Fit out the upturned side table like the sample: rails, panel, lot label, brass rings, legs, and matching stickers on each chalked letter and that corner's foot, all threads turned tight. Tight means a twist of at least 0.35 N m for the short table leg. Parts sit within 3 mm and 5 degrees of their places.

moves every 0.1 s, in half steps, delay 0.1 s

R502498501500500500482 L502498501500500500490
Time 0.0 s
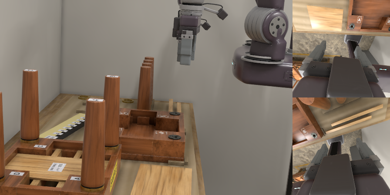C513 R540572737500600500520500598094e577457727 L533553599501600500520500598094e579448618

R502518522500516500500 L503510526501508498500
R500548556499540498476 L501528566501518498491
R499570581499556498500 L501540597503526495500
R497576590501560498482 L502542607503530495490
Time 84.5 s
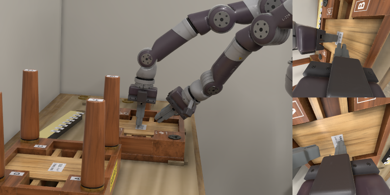C513 R500619657493600501400493506000e563524651 L517612653432565534569572500004e590526596

R503510497
R503512497
hold
hold
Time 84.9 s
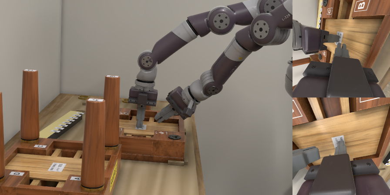C513 R501621656493600501400493506000e563525651 L517612653432565534569572500004e590526596

R502498499
R502490499
R494478500
R487468499
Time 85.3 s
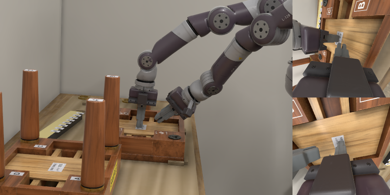C513 R501620657493600501400493506000e563525651 L516612653432565534569572500004e590526596

R489476499
hold
R501498498
hold
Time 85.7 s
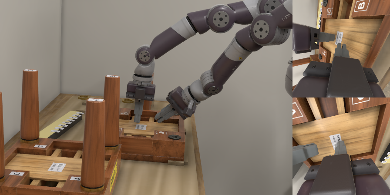C513 R499616657493600501400493506000e562524651 L517612653432565534569572500004e590526596

hold
hold
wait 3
L500482484507504486518
R508494498498504501524 L498464469513508470536
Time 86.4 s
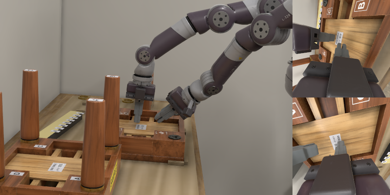C513 R498616657493600501400493506000e562524651 L517612653433566534570572500004e590526596

R538470496489528505500 L498450461513510463500
R572446497480554510540 L501448458511508462522
R593432498477568514523 L505440457509506463500
R598432501477570514527 L509432454506504461510
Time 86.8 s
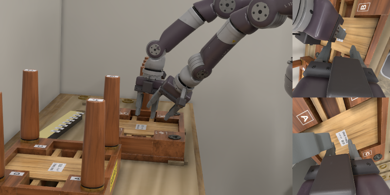C513 R508609656487599493406490532047e568512653 L516602646453577543586552501062e585514588

R595432500481572513500 L509426450502500460500
R594432502487572512500 L510424446497496459500
R592434502490572509500 L512424445492492461500
R594430502489570507500 L514424444486490462500
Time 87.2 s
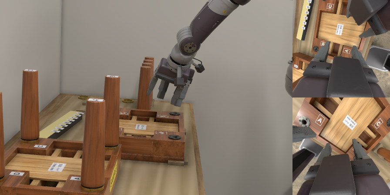C513 R527596657472596492435487575070e586490654 L517587636475587544596527502072e578494584

R592428504490568503500 L515426448482488465500
R591424507489566499503 L514430451479486468500
R587422508488562493500 L509444463481488474500
R583424509487556489500 L505460474485492481500
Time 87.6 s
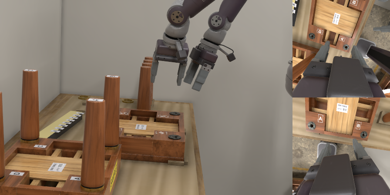C513 R545581658467594500478493597073e604473651 L520573626493595531600505509072e577483580

R567438509489544489500 L504478484
R549454506493530489500
R528474503496516493500
hold
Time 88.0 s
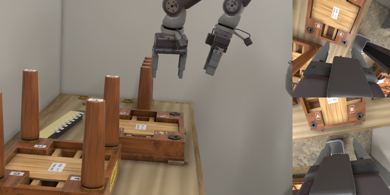C513 R557569660473596501505500600073e617462649 L520569623498597526599499511072e576482579

hold
hold
hold
B501497500
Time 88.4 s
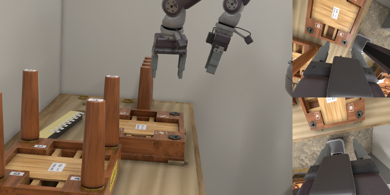C513 R558569660474597501506500600073e618462649 L520569623498597526599499511072e576482579

B503491500
B505483500
B507476500
B509469500
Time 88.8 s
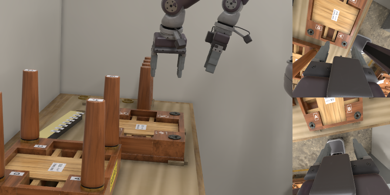C513 R557568664474597502506500600073e617462653 L519569627498597526599499511072e575482583

B511462501
B513456501
B515451500
B516447500
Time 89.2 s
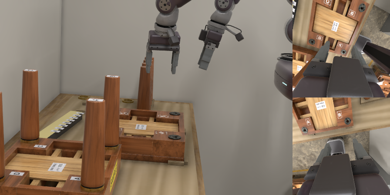C513 R553569681474597501506500600073e613462668 L515569644498597526599499511072e572482598

B518442501
B519437501
B520434500
B520431500
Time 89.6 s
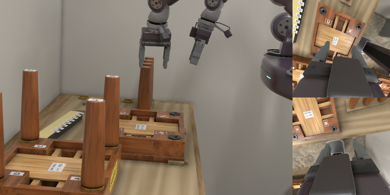C513 R546569706474597501506500600073e607462692 L509569669498597526599499511072e566482622

B521430501
B522428501
B522428500
B521428500
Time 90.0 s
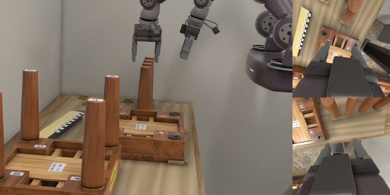C513 R539569736474597501506500600073e600462722 L502569699498597526599499511072e559482651

B521430501
B521431501
B520433500
B519436500
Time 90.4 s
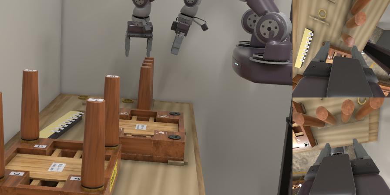C513 R532569766474597501505500600073e593462752 L495569729498597526599499512072e552482681

B518440501
B517444501
B515449500
B514455500
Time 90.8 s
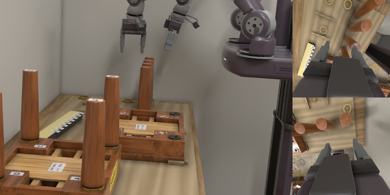C513 R526569791474597501505500600073e587462778 L488569754498597526599499512072e546482707

B512461500
B510467501
B508473500
B506480500
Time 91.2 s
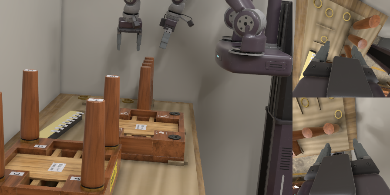C513 R522569807474597501505500600073e583461795 L485569770498597526599499512072e542482724

B504487500
hold
hold
hold
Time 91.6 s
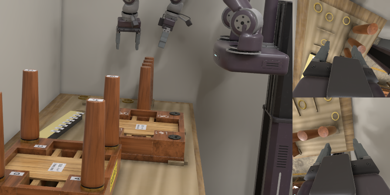C513 R521569812474597501505501600073e581461801 L483569775498597525599499512072e540482730

R501502498 L503502497
R501514502e498516501 L502514501e499518502
R501530502e500534500 L501530504e498534501
R502544499e498544501 L501544502e498546501
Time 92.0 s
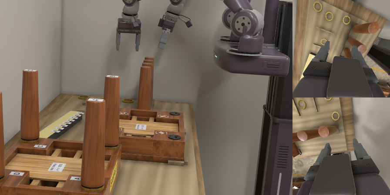C513 R521571811474597501505500600073e581463801 L484572774498597526599499512072e540483730

R503552497e492548502 L501552498e496548501
R503548497e494546502 L503548495e498546501
R501542498e498544501 L503540497e500544500
R502538499e502544499 L502538499e500544500
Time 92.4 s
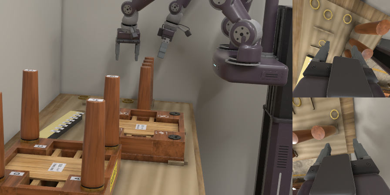C513 R521582811474597501505500600073e580472801 L483582774498597526599499512072e539493731

R504532499e506540498 L502532499e502542499
R502518499e508526498 L501518498e502528499
hold
hold
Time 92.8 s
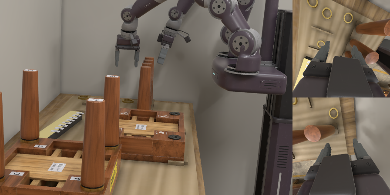C513 R521587811474597501505500600073e581480801 L483588774498597526599499512072e540501730

hold
hold
L502526532499500498500
L500554564497502497500
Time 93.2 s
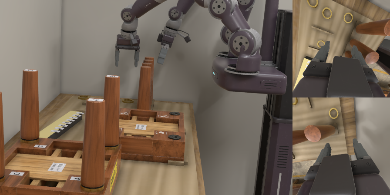C513 R521587811474597501505500600073e581480801 L483588774498597526599499512072e540501730

L501570581
L501572581500502500500
L505570579
L508570577
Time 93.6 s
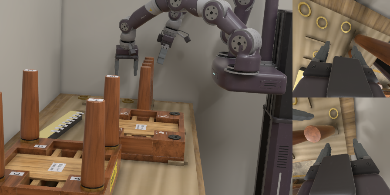C513 R521587811474597501505500600073e581480801 L483603791500597524599497510072e536514741

L514570575
R503498497 L517572572503498503500
L516562552
L512546530503500505500
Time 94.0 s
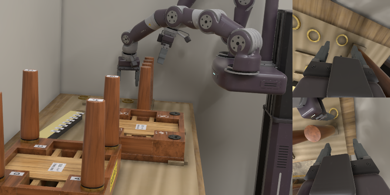C513 R521587811474597501505500600073e581480801 L486617806499597524599498511072e535531750

L507532513503500503500
L505520503
L502512499
L502508499
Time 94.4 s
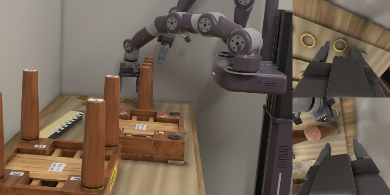C513 R521587811474597501505500600073e581480801 L487624809498597525599499511072e535537753

L502506499
hold
hold
hold
L502514493
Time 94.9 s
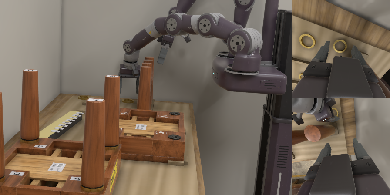C513 R521587811474597501505500600073e581480801 L487625809498597525599499511072e535538753

L501530489
L502536491
L501530498
L502524499
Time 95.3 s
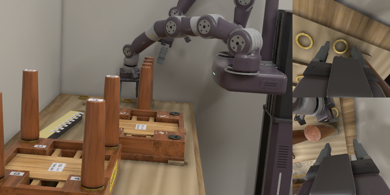C513 R521587811474597501505500600073e581480801 L487630808498597525599499511072e535542753

L501516498
L501506498
L503502497
hold
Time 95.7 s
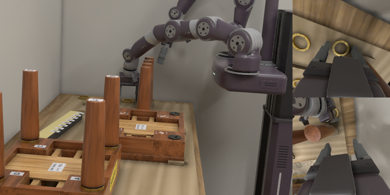C513 R521587811474597501505500600073e581480801 L487634808498597525599499511072e535545753

L501500498500500500472
hold
L501498498
hold
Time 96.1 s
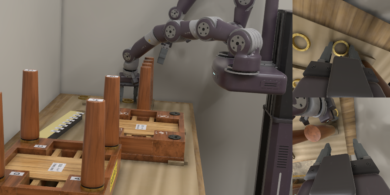C513 R521587811474597501505500600073e581480801 L487634808498597525599499511053e535546753

R496478507499500498500 L501496498
R483442521498500494500 L501490498
R457428526497500490500 L502480499
R426446518497500490500 L504470499
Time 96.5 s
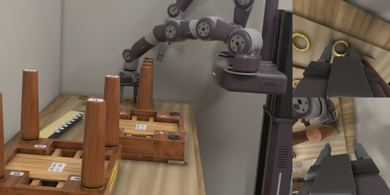C513 R519582813476597500505501600073e582479801 L487634808498597525599499511053e535545753

R402474503495500491500 L490460480499492498500
R392500490497500495500 L470452450500478494500
R393518481 L456454421500466492500
R398532475 L456460404498464494500
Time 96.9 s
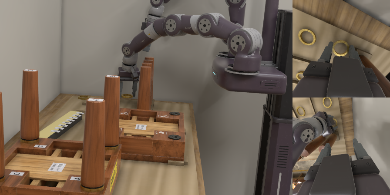C513 R501576815483598498505503600073e568482804 L484627804497597525598498518053e533538750

R402546474 L460466395497464497500
R408556475499500504500 L463472392498466499500
R415566475500500506500 L465474391498466499500
R421572475502500508500e421562492 L467478391496466501500e492482469
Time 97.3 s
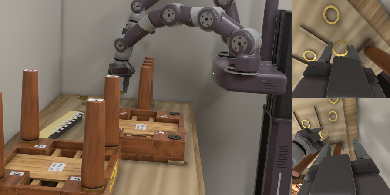C513 R480585811483598498505503600073e549493804 L475620783494597524590495542053e530527740

R427580474504500507500 L470480388496464501500
R433586474505500509500 L472480387497464503500
R439592475503502510500 L475482384497466503500
R444594478503502510500 L478482386497466503500
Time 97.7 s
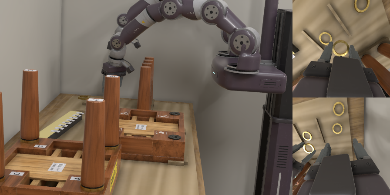C513 R464601806479598499505502600073e535507802 L468616761488597520577496564053e529520728

R454584483504500507500 L480484385499464502500
R470566487504500507500 L482484387497464503500
R483544492 L486482384497464503500
R497528497 L490484385497464503500
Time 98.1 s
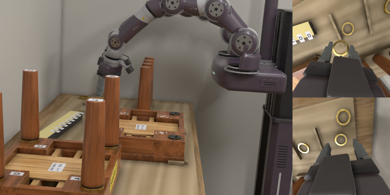C513 R454618802476597502506500600073e526524800 L463613738481597515559499581053e529515717

R502516499 L492484384497464505500
R502510499 L494484384497464505500
R502506499 L496486385499464504500
R502504499 L500486384499464504500
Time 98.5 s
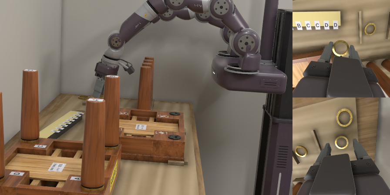C513 R453623802474597502506500600073e525528799 L460610714476597508536501593053e530511706

L504488383497464505500
L505486385497464505500
R502498501 L508488384499462504500
L510488383500462506500
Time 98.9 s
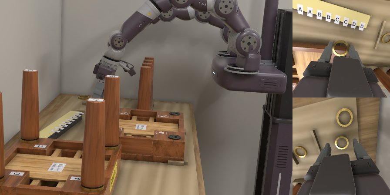C513 R453624802474597502506500600073e525528799 L460608690472596501511502599053e532509695

L513488385498464507500
L515488386497466505500
L517490386497464505500
L519492385498464507500
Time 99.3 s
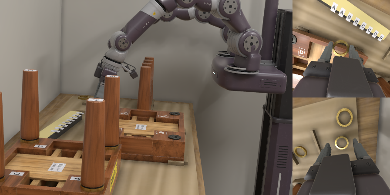C513 R453624802474597502506500600073e525528799 L462606666469595493485502599053e534508685

L519492385498464507500
L522492387498466507500
L524494386498466507500
L525494386498466507500
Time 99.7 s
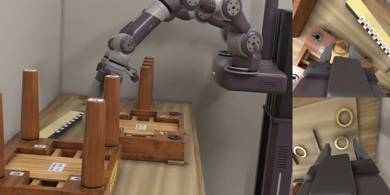C513 R453624802474597502506500600073e525528799 L466605642468593485461502592053e536509675

L523494401497468505500
L517494425497476505500
L511496456499486504500
L507496481499494502500
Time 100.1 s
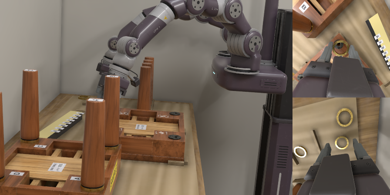C513 R453624802474597502506500600073e525528799 L470604622468592477442500581053e538513666

L503496497
hold
hold
hold
